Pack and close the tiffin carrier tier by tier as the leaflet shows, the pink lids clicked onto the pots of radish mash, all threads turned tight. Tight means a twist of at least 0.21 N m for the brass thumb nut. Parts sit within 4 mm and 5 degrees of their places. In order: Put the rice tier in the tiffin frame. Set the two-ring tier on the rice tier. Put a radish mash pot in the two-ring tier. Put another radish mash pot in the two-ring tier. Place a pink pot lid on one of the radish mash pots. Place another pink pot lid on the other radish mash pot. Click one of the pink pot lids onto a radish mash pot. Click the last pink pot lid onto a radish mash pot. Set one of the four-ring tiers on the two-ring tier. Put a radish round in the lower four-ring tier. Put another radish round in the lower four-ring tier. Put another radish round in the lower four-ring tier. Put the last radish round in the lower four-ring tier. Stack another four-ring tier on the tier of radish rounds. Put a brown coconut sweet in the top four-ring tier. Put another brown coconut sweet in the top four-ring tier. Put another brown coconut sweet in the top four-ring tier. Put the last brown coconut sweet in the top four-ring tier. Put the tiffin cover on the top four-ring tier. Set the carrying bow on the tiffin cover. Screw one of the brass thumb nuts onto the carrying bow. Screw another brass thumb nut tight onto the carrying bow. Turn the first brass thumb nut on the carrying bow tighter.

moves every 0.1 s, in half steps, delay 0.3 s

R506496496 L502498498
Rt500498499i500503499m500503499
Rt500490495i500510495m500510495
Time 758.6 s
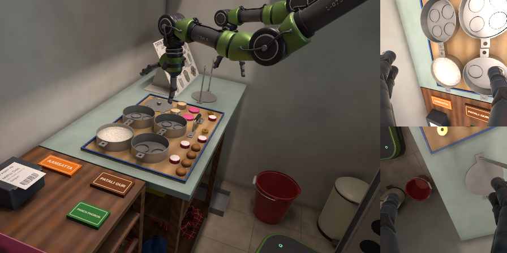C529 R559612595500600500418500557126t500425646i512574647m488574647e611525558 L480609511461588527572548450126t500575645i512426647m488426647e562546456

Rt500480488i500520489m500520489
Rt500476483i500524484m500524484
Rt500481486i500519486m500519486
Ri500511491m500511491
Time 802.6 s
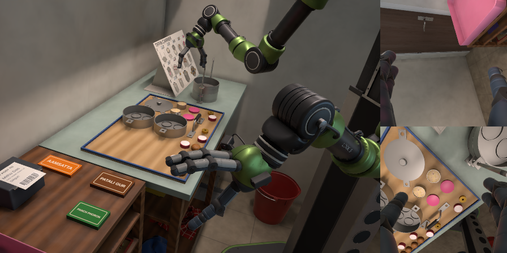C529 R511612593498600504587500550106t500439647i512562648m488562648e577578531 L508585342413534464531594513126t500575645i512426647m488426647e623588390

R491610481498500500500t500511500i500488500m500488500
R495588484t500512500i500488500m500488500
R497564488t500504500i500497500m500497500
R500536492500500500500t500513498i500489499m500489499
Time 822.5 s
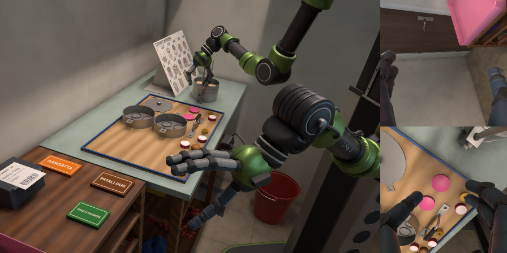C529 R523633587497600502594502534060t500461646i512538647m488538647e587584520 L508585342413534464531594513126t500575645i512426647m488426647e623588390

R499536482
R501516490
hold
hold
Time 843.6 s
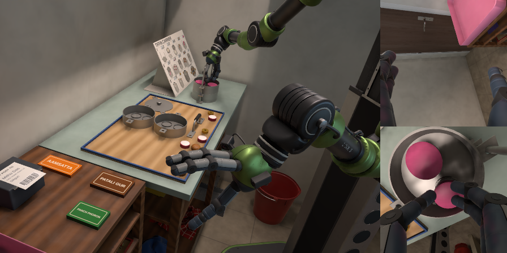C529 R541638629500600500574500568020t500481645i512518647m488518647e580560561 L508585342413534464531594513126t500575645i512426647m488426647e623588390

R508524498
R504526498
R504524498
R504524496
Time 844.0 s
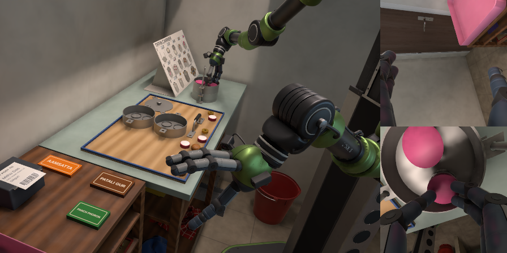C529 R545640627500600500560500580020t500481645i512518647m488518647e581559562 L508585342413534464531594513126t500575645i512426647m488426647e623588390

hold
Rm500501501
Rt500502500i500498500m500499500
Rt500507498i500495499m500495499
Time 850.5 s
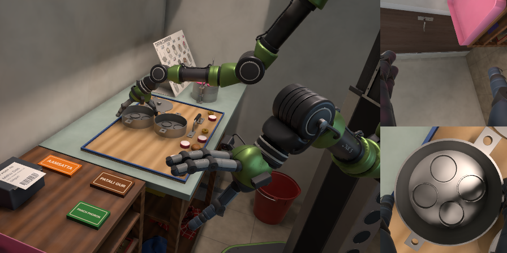C529 R458656540486594530593502536126t500419642i512583642m488585640e563579508 L508585342413534464531594513126t500575645i512426647m488426647e623588390

R502498500t500533506i500465511m500469510
Rt500537506m500473509
Rt500540506i500466510m500471509
Ri500465510
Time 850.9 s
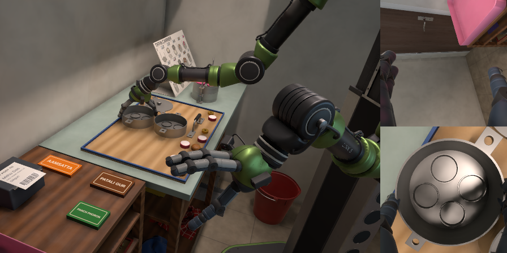C529 R458655540486594530593502536126t500428645i512581642m488581642e563579508 L508585342413534464531594513126t500575645i512426647m488426647e623588390

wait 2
R502488500
R502470500
R504442504
R511418511
R528412532
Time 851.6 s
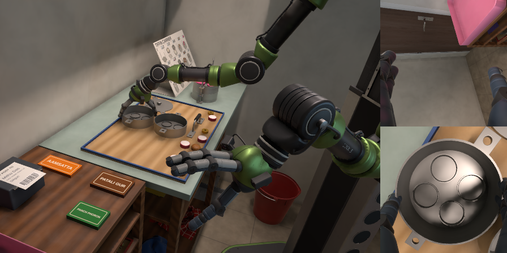C529 R458655540487594530593502536126t500429646i512581643m488580642e563579508 L508586342413534464531594513126t500575645i512426647m488426647e623588390

R545418557
R561428579
R570436594
R574438600t500540506i500466510m500472509
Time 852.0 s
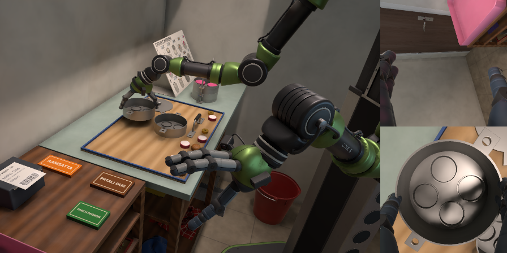C529 R460644542486594530593502536126t500429646i512580643m488580642e566581508 L508585342413534464531594513126t500575645i512426647m488426647e623588390

R574440602
R576440602
R576440602
R578438602
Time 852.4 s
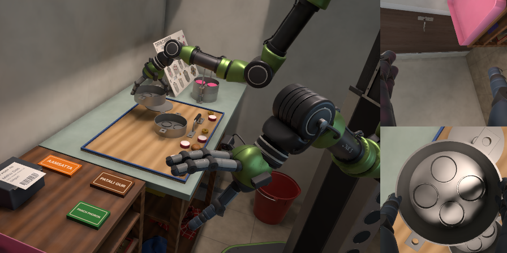C529 R470633556486594530593503536126t500429646i512581643m488580642e573583510 L508585342413534464531594513126t500575645i512426647m488426647e623588390

R576438602
R576438602
R576438602
R578440602
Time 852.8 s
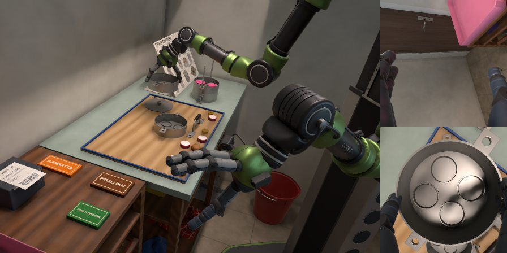C529 R483623574486594530593503536126t500429646i512581643m488581642e577583514 L508585342413534464531594513126t500575645i512426647m488426647e623588390

R578438602
R578440602t500540505i500466509m500473508
R578442602
R578452604
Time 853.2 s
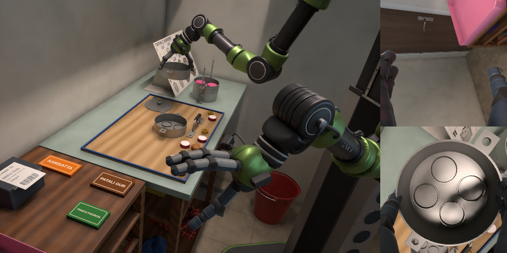C529 R496613591486594530593503536126t500429646i512581643m488581642e578582521 L508585342413534464531594513126t500575645i512426647m488426647e623588390

R581464607
R583482607
R582498605
R572524592
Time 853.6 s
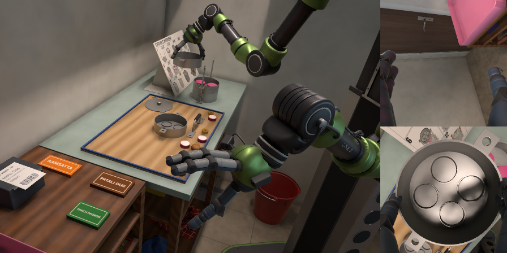C529 R508604608486594530593502536126t500429646i512581643m488581642e579579530 L508585342413534464531594513126t500575645i512426647m488426647e623588390

R558544573
R539552546
R524546525
R511528509
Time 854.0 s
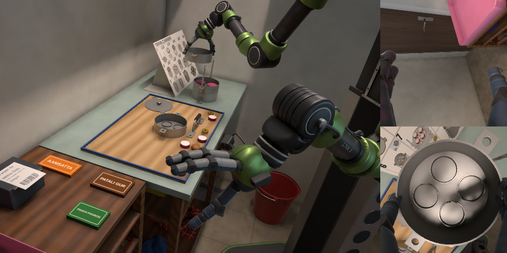C529 R522604626486595529593502536126t500429646i512581643m488581642e581575541 L508585342413534464531594513126t500575645i512426647m488426647e623588390

hold
R504502498t500541505i500467509m500474508
hold
hold
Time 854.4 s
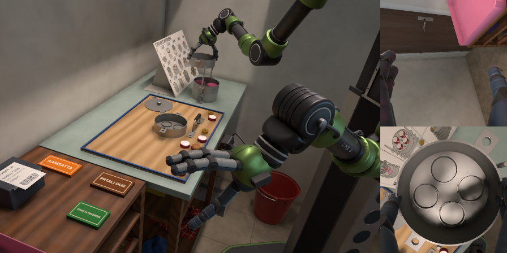C529 R526612633486595530593502536126t500429646i512581643m488581642e582574543 L508585342413534464531594513126t500575645i512426647m488426647e623588390

hold
hold
hold
R502496496
hold
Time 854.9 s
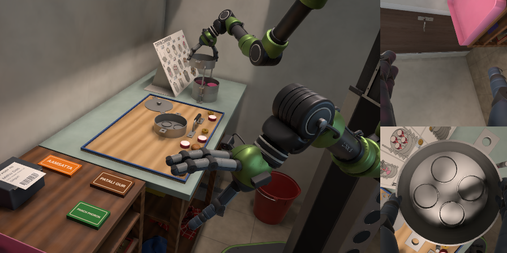C529 R527613633486594530593502536126t500429646i512581643m488581642e583574543 L508585342413534464531594513126t500575645i512426647m488426647e623588390

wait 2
R512496493
R523496489502500500500
R539496484504500502500t500542505m500475508
R547496481
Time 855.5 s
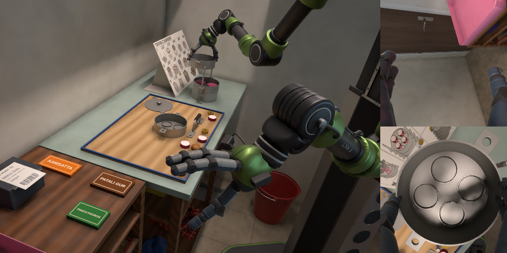C529 R526613632486594530593502536126t500429646i512581643m488581642e583574543 L508585342413534464531594513126t500575645i512426647m488426647e623588390

R547498481504500502500
R537500484
R523500491
hold
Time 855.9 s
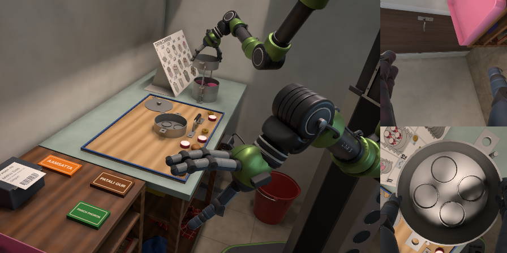C529 R532613630486594531593502536126t500429646i512581643m488581642e585577540 L508585342413534464531594513126t500575645i512426647m488426647e623588390

hold
hold
hold
hold
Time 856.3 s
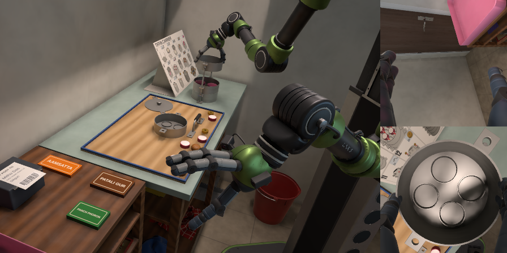C529 R536613629485593532593502536126t500429646i512581643m488581642e588578537 L508585342413534464531594513126t500575645i512426647m488426647e623588390

R504498498
R504502498
R502506498
R502508498
R502510498t500543505i500468509m500476508
R504510498
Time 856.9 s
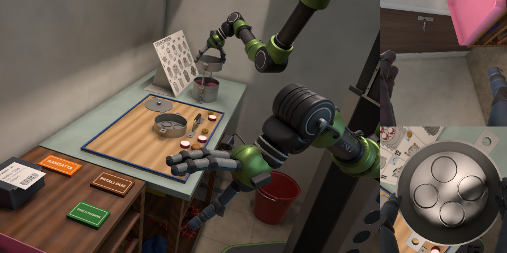C529 R536614629486594532593502536126t500429646i512581643m488581642e588578537 L508585342413534464531594513126t500575645i512426647m488426647e623588390

R504508498
R502508498
R502508498
R502510498
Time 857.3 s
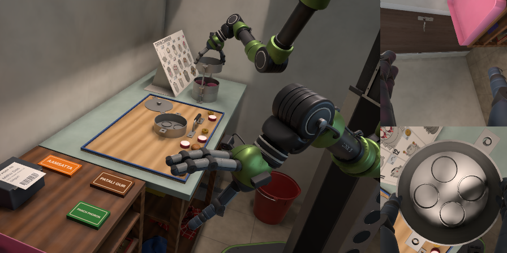C529 R536616629486594532593502536126t500430646i512582643m488581642e588579536 L508585342413534464531594513126t500575645i512426647m488426647e623588390

R502508498
hold
hold
hold
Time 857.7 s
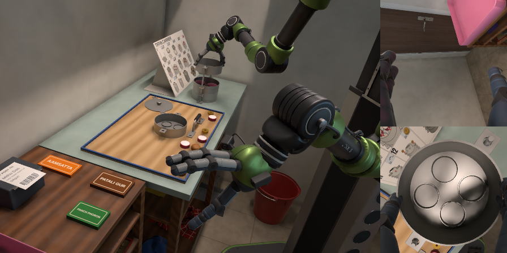C529 R536618629486594532593502536126t500430647i512582643m488582642e588579536 L508585342413534464531594513126t500575645i512426647m488426647e623588390

R504508498
R504522498
R504540498
R502552498
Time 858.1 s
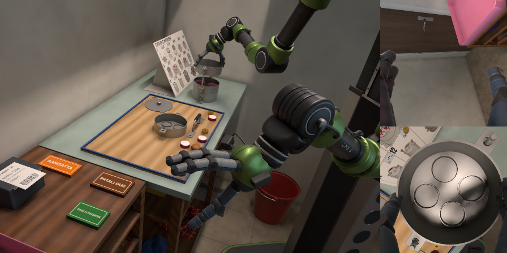C529 R536619629486594532593502536126t500430647i512582643m488582642e588579536 L508585342413534464531594513126t500575645i512426647m488426647e623588390

R502556498
R502552498
R504540498
R504526498t500532505i500476508m500482507
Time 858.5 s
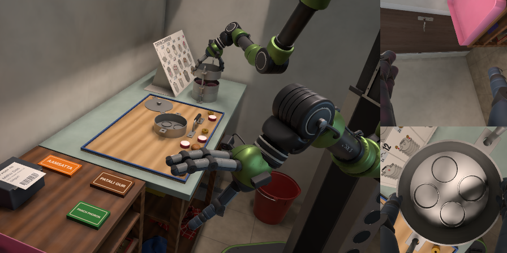C529 R536626629486594532593502536126t500430647i512582643m488582642e588579536 L508585342413534464531594513126t500575645i512426647m488426647e623588390

R502512498t500511503i500492504m500494503
R502504498t500499500i500501500m500501500
Rt500498500i500502499m500501499
Rt500497499i500502498m500502498
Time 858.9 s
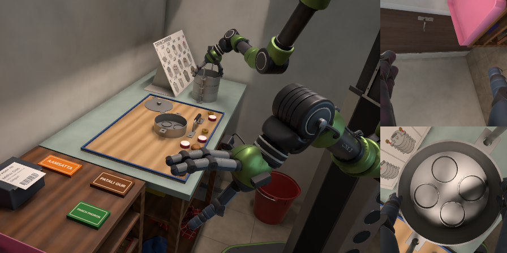C529 R536633629486594532593502536126t500430647i512582642m488582642e588579535 L508585342413534464531594513126t500575645i512426647m488426647e623588390

Rt500497499i500503497m500503497
Rt500484491i500508493m500511493
Rt500484491i500506495m500509494
Rt500489493i500501499m500504497
Rm500497501
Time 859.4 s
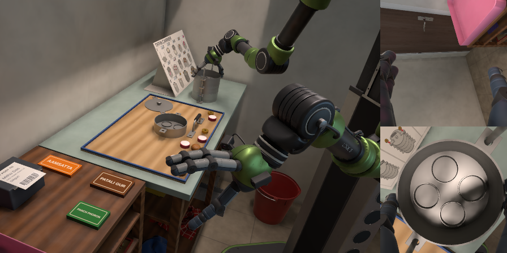C529 R536634629486594532593502536126t500425645i512586639m488586639e588579535 L508585342413534464531594513126t500575645i512426647m488426647e623588390

Ri500497502m500495504
Rm500496503
hold
hold
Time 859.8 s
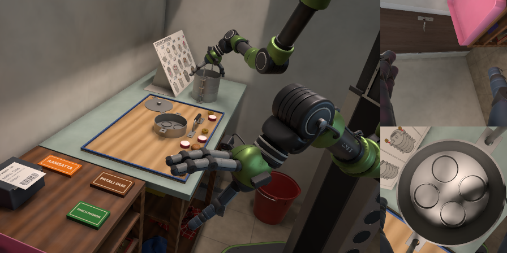C529 R536634629486594532593502536126t500411637i512589637m488591635e588579535 L508585342413534464531594513126t500575645i512426647m488426647e623588390

R502480500
R502458498
R501430490
R499410476498498500500t500504503i500496503m500496503
R493398450498496498500t500504502i500497501m500496502
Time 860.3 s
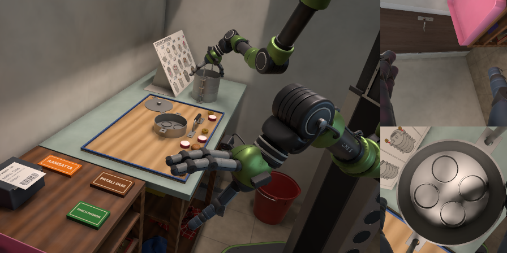C529 R536633629486594532593502536126t500411637i512588638m488588638e588579535 L508585342413534464531594513126t500575645i512426647m488426647e623588390

R487402425496494496500t500513506i500490505m500489505
R484424399494492496500t500504503i500496503m500495503
R479448383492490496500t500505504i500495505m500494505
R476480373490488497500t500505503i500494504m500494504
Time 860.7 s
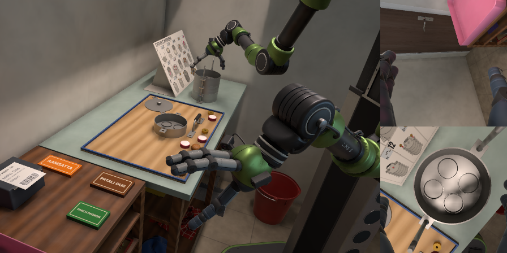C529 R535620626485594532593502537126t500414639i512586639m488586639e588580534 L508585342413534464531594513126t500575645i512426647m488426647e623588390

R476502367490488497500t500515506i500487506m500487506
R476520365492486496500t500504502i500493503m500495502
R476530367492488496500t500504501i500496501m500496501
R476536369492488496500t500501500i500498500m500498500
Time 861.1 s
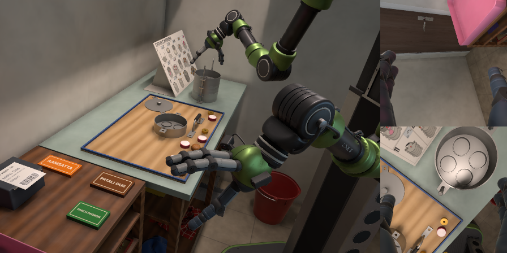C529 R531610608486595528591501542126t500421643i512580644m488578644e589583524 L508585342413534464531594513126t500575645i512426647m488426647e623588390

R476538369492488494500t500513503i500491503m500490503
R476538369492488494500t500503500i500496500m500496500
R476538369492488496500t500505498i500493499m500493499
R476538369492488496500t500500499i500500499m500500499
